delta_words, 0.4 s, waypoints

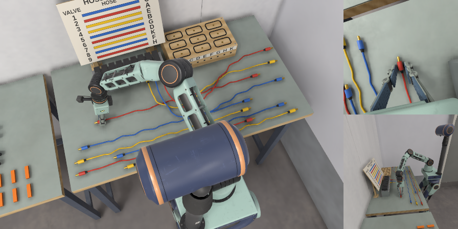R -371 1272 630, -18 98 -7, -31 1 95, 25. Base. Camera 1295, -3 89 45, 100 3 0

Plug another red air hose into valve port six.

R down 1 tipaway 0 close 25 B500500500
